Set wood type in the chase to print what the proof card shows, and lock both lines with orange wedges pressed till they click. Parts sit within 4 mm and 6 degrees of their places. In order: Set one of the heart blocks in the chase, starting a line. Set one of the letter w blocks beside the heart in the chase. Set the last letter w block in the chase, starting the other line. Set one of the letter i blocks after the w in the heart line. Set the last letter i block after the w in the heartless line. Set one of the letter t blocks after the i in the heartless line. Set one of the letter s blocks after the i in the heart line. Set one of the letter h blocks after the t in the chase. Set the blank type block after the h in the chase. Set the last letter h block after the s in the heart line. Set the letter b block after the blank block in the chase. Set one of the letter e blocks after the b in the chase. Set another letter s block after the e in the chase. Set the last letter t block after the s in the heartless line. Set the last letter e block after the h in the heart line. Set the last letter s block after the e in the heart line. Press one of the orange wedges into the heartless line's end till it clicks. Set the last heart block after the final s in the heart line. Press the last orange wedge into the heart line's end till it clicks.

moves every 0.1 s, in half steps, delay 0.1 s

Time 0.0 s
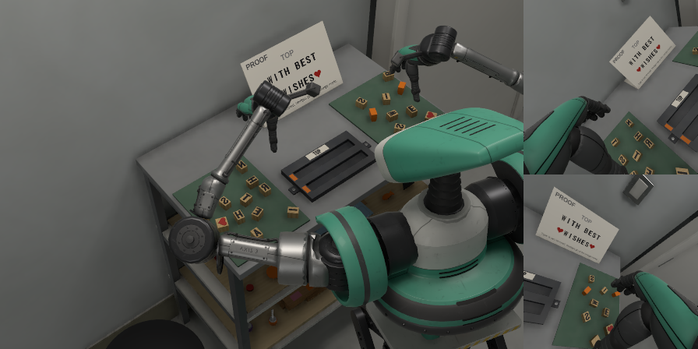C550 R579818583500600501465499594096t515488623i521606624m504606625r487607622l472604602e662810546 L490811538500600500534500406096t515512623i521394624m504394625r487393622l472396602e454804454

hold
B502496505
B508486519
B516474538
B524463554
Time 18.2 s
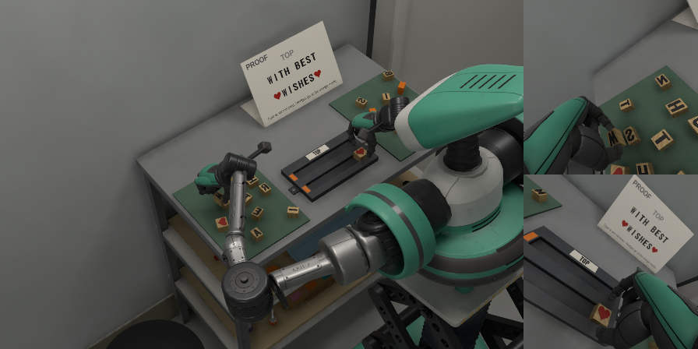C550 R553864575500600500437500578030t515517625i516578626m507545569r490541561l478540555e643855577 L464860533499600499557500418012t515471624i515434625m507455563r490457556l478458551e481813427

R541482559500436500500m500499504r500500502l500500502 L592494541500600498500
R552486574498420500500r500500502 L592494543500600498500e487510539
R555490579498414502500r500500502 L594496543502600498500e486516553
R555494579500414502500r500500502l500500502 L592498543500598498500e484522571
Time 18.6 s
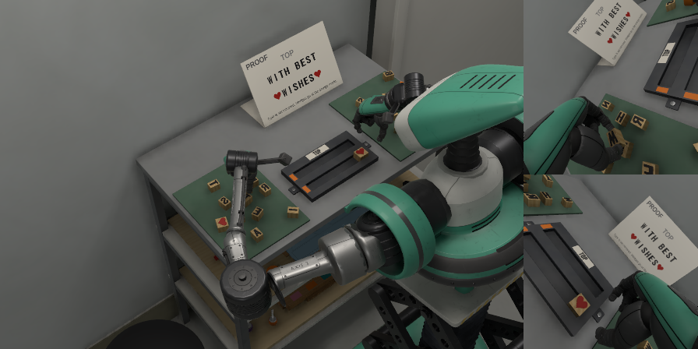C550 R562861586502600500409502542029t515516625i515577626m507544574r490541564l478540558e663845578 L483859541499600499493499400012t515471624i515434625m507455563r490457555l478458551e479815435

R555498579500416502500 L592502541500598498500e486528585
R553506579498418502500 L592500541500600498500
R551510578498418502500r500499501 L592500541500600498500
R545518566500428502500 L592502541500598498500
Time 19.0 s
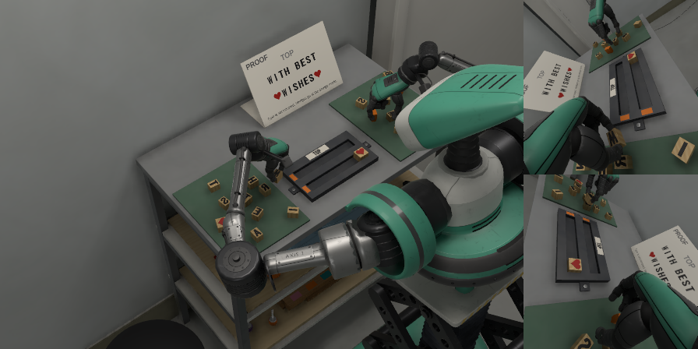C550 R572861602501600500401501486029t515516625i515577626m507544574r490541565l478540559e669839579 L501859549500600500431500428012t515471624i515434625m507455563r490457555l478458551e477821454

R533518546500448502500 L592502541500598500500
R519516526500470500500 L590502541500598500500e529510636
L590502541500598500500e540500638
L592504541500598500500e555496637
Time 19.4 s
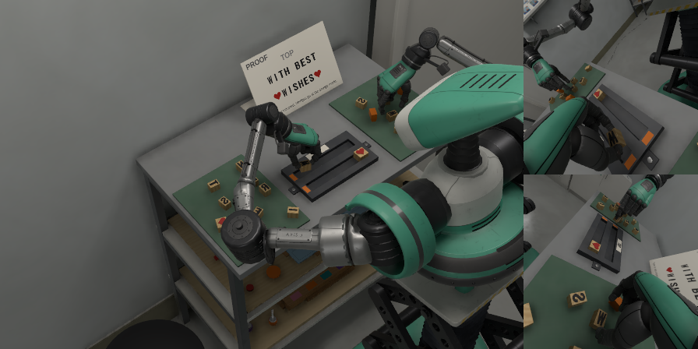C550 R578865611500600500411500455029t515516625i515577626m507544574r490540566l478540559e665840581 L519860557500600500401500488012t515471624i515434625m507455563r490457555l478458551e482824480

L592506541500598500500e571494633
L590508539500596500500e584488626
L590508539500594500500e589466615
L579510533500582500500e582452594
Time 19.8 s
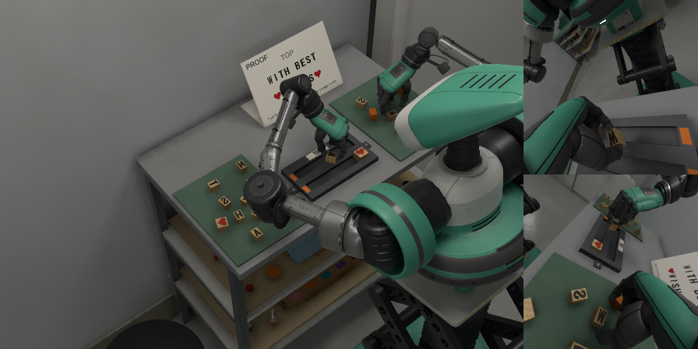C550 R578864611500600500411500455029t515516625i515577626m507544574r490540566l478540559e665839581 L537861565500600500415500553012t515471624i515434625m507455563r490457555l478458551e498821505

L556510525500558500500e565456566
L531508514502534500500e538472535
R500498498
hold
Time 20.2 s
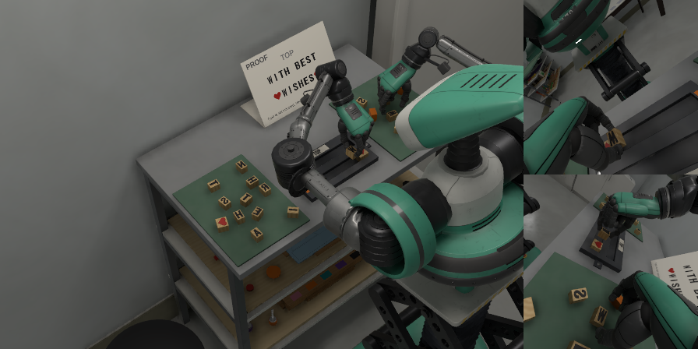C550 R578865611500600500411500455029t515516625i515577626m507544574r490540566l478540559e665840581 L548863570500600500440500580012t515471624i515434625m507455563r490457555l478458551e507815515

hold
hold
R500508502500498500500t500503500i500496500 L500508498500502500500
R500518502t500505500i500494500 L498516496500504500500e500498500
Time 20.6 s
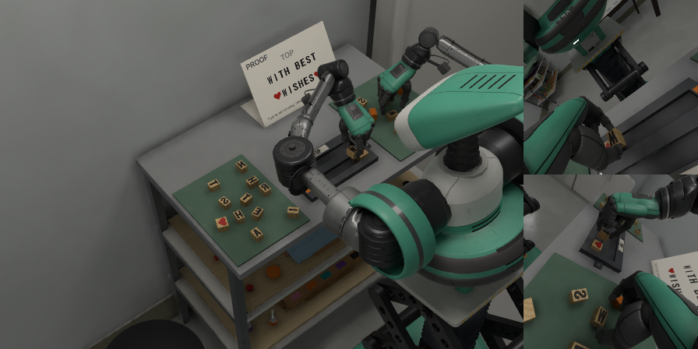C550 R578865610500600500411500455029t515516625i515577626m507544574r490540566l478540559e665840581 L548863570500600500440500580012t515471624i515434625m507455563r490457555l478458551e507815514

R500524500t500505500i500494500 L498522496500504500500e500494500
R500524500t500505500i500494500 L498520498e500494500
R500520498t500505500i500494500 L500518498t500486496e500502500
R500512500t500505500i500494500 L502516500e502504502
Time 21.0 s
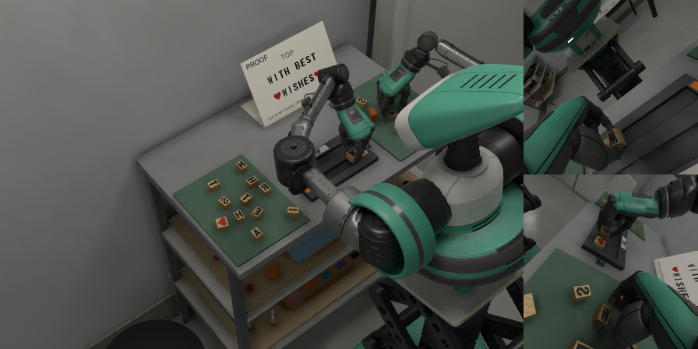C550 R578869611500600500411500454019t515522625i515569626m507544574r490540566l478540559e665841580 L547867569500600500442500581012t515471624i515434625m507455563r490457555l478458551e507814514

Rt500505500i501494500 L504514502
Rt500505500i501493500 L507510505
Rt500504499i501495499 L506504505
Rt500510497i501490496m500500498r500501498l501500498 L506502505
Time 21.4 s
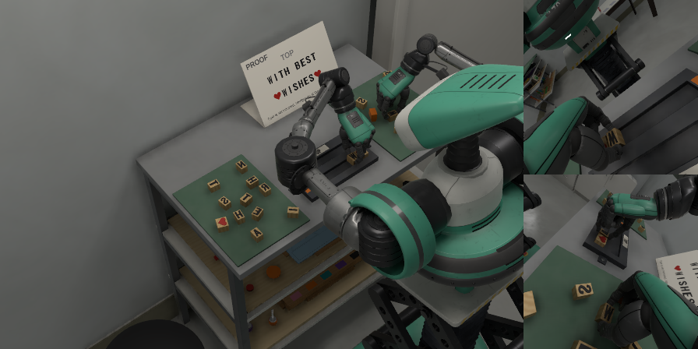C550 R578870611500600500411500454014t515525625i515565627m507544574r490540566l478540559e665841580 L548870570500600500442500581012t514471624i515434625m507455563r490457555l478458551e508815515

Rt501515496i502486495m500500497r500500497
Rm500500497r500500497l501501497
Rt501516496i502486496m500500497r500500497
Rm500500497r500500497l500500498
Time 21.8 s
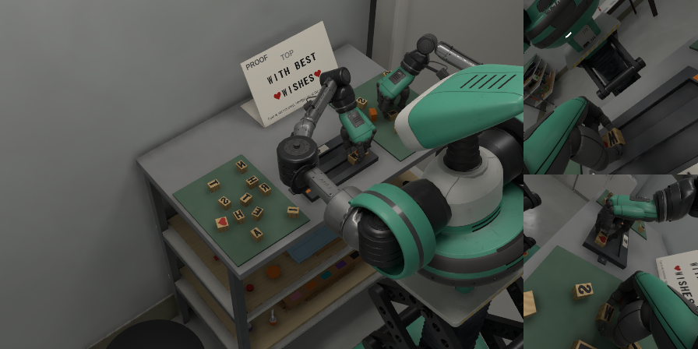C550 R578870611500600500411500454013t515526624i515564625m507544570r490540563l479540556e665841580 L549870570500600500442500581012t515471624i515434625m507455563r490457555l478458551e508815515

Rm500500497r500500497l500500498
R500494498 Lt500493498i501507498
R500486498t502515496m500500497r500501497l500501498 Lt499500500i500501500
R500472500 L500500500t500501500i500499500
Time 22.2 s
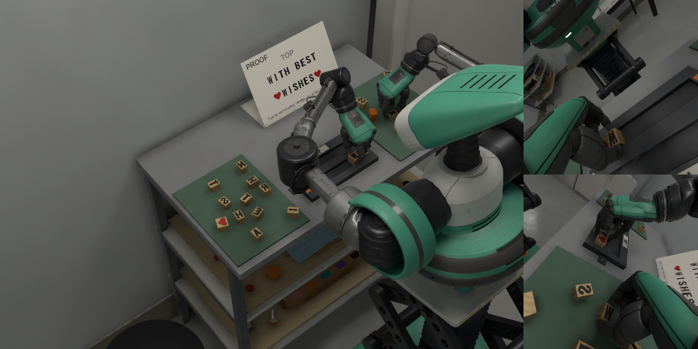C550 R578869611500600500411500454013t515526624i515564625m507544567r490540559l479541554e665841580 L549870570500600500442500581013t515472624i515433625m507455563r490457555l478458551e508815515

R500458500m500500497r500501498l500501498 Lt500501500i500499500
R496456498500506500500 Lt500502500i500498500
R489468491500514500500i502485495m500501498r500501498l500501498 L500496498t500503500i500498500
R476480481500528500500 L500484498t500509500i500492500m500501504r500502504l500501503
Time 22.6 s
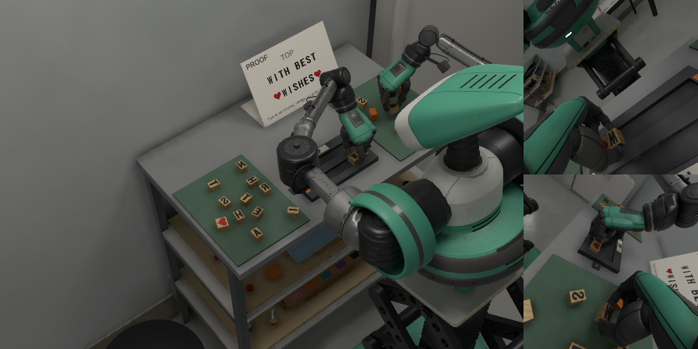C550 R577862610500600500409501458013t516527624i515564625m507544564r490541557l478542552e665839581 L549870570500600500442500581017t514474624i515430625m507455563r490457555l478458551e508815515

R461484469500544500500 L500468500t500509500m500502507
R452486462500556500500r499501499 L493462493500496500500m500501509r500502507l501502506
R450490460500560500500 L480468478500490500500l501501503
R448494460500560500500 L457476455500476500500t501501500m499499504r500500504l500500503
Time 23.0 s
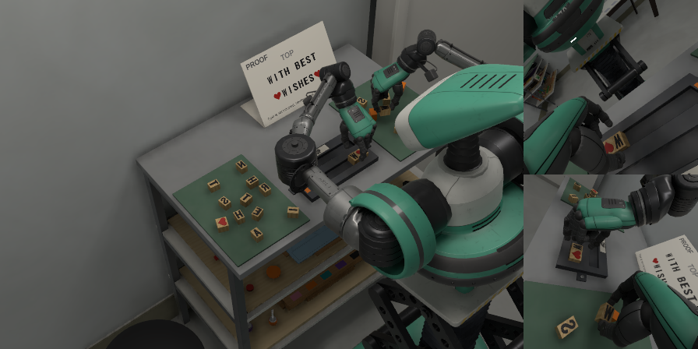C550 R569859604501600500400501492013t516526624i515564625m507545563r490542556l478542551e666840581 L547864568500600500439500580028t514483624i515423625m507457572r490459562l478460556e505813513

R448496460500558500500 L432480430500462500500r500500502l500500502e404494410
R446498460500558500500 L414484412498452500500m500500502r500500502e395494383
R448498460500560500500 L407488403498450498500r500500502e403496366
R450502460500560500500 L409494401498450498500l501500501e420500356
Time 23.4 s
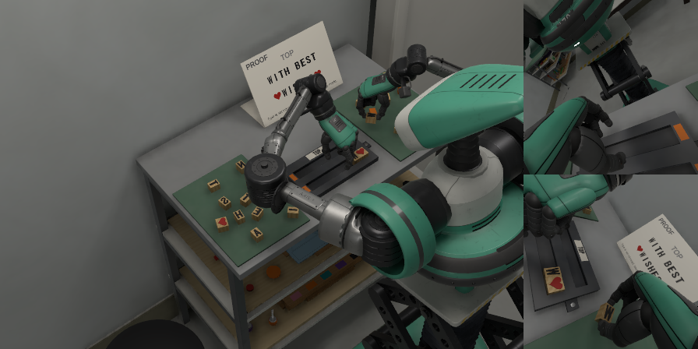C550 R559859596501600499405501532013t516526624i515564625m507545563r490542556l478542551e659843582 L532861553500600500419499559028t515483624i515423625m506457574r490459565l478460558e486812492

R450504460502560500500 L409500403500448500500e437500350
R450508462502560500500 L410506405498448500500e455498350
R452512462502558500500 L412512407498450500500l500501501e473500354
R459512469500550500500 L427514421498460500500e488500378
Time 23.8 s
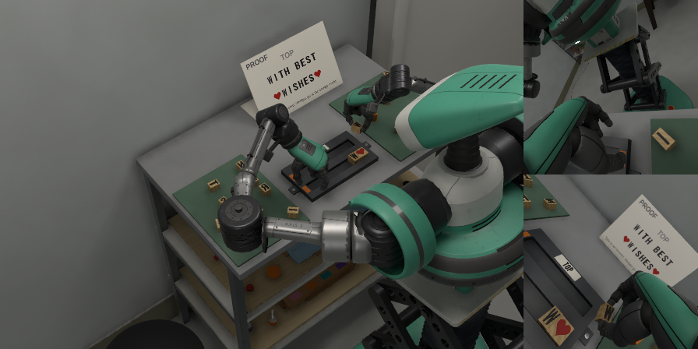C550 R549861588500600499426501567013t516526624i515564625m507545563r490542556l478542551e644849581 L514862534500600500404500527028t515483624i515423625m506457574r490459566l479461559e476812462

R471512476500536500500 L448516444500472500500e498500415
R483512486500520500500 L473514471498484500500
L489506491
R498502500500502500500
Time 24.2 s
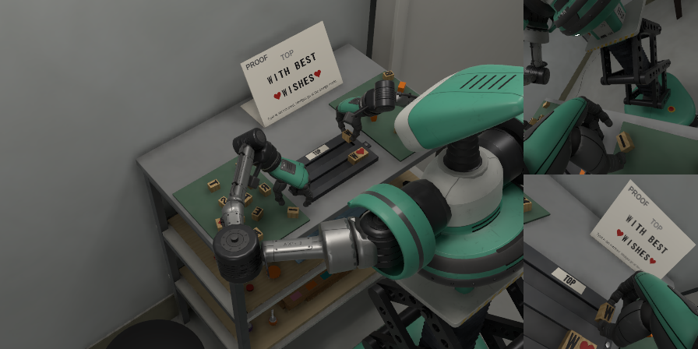C550 R544862585500600499439500579013t516526624i515564625m507545563r490542556l478542551e636851580 L506864526500600500401500513028t515483624i515423625m506457574r490459566l479461560e476812450

R500500500 L500500500500500500500
hold
hold
R502510500 L500510498t500497500i501503500
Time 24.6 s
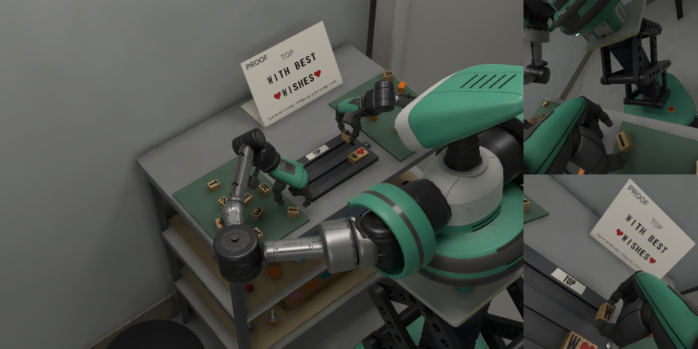C550 R544863585500600499439501579013t516526624i515564625m507545563r490542556l478542551e635851580 L506864526500600500401500513028t515483624i515423625m506457574r490459566l479461560e476812450

R502522500 L500520496t500495500i501505500
R500526500 L501526494t500495500i500505500
R500522500 L500526496t500495500i500505500
R502518500 L500520498t500496500i500505500
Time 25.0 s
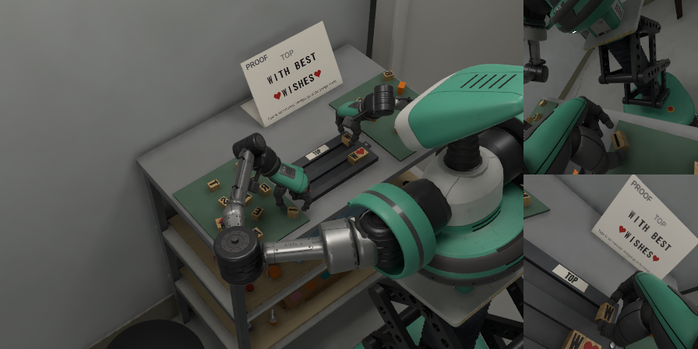C550 R544867585500600499439501579013t516526624i515564625m507545563r490542556l478542551e637853579 L506869525500600500401500513020t515478624i515428625m506457574r490459566l479461560e476814450

R502516500 L500512500t500496500i500505500
R504512502 L500504500t500496500i500505500
R506506505 Lt500495500i500505500
R506502505 Lt500498500i500503500
